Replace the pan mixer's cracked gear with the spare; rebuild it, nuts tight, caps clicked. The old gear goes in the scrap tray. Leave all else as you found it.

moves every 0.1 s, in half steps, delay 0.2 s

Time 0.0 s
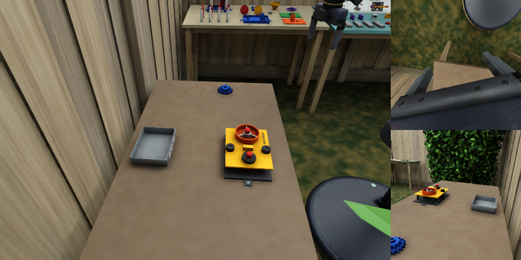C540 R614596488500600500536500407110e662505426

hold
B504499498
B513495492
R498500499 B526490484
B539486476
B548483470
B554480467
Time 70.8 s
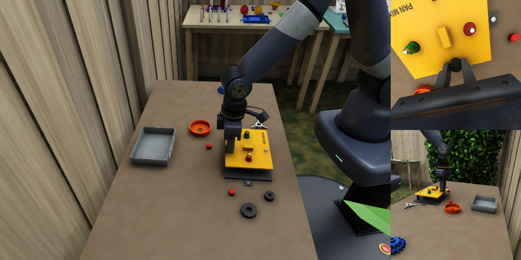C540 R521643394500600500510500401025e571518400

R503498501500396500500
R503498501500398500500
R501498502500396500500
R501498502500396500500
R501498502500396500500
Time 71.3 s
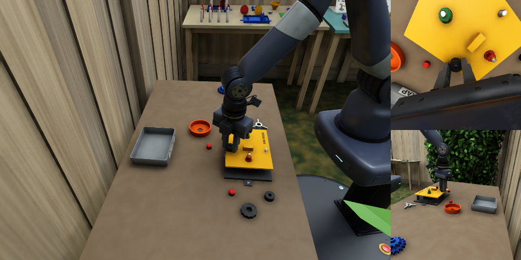C540 R521643394500600500588500452025e572518400

R501498502500396500500
R501498502499396498500
R501498502499396498500
R501498502500394500500
R501498502500394500500
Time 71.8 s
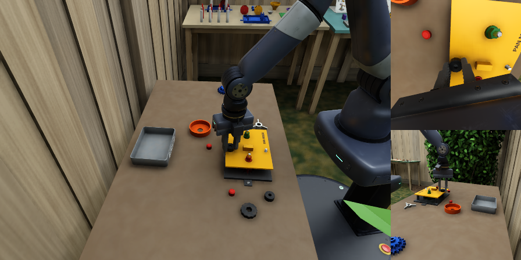C540 R521643394500600500593500536025e572518400

R501498502500398500500
R501498502500398500500
R501498502500418500500
R501498502500460500500
hold
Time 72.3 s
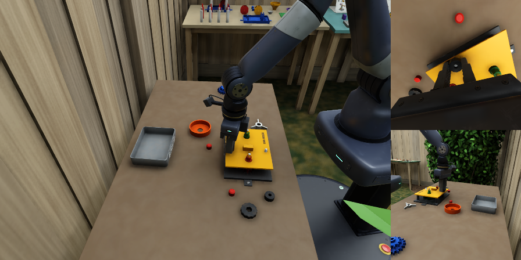C540 R521643394500600500519500598025e572518400

hold
R501498502500500500510
R501498502500500500509
hold
hold
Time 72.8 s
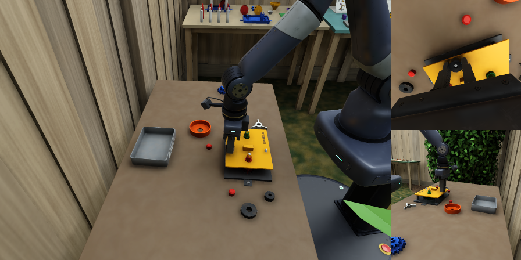C540 R521643394500600500514500599034e572517401

R502500499500508500500
R502500499500544500500
R501500502500582500500
R501498502500602500500
R501498502500606500500
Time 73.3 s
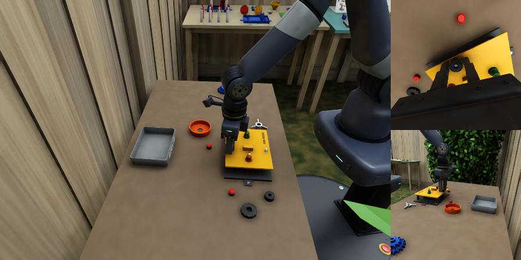C540 R521643394500600500536500593034e572518400

R502498499500604500500
R502500499500606500500
R503500501500604500500
R501500502500604500500
R501498502500606500500
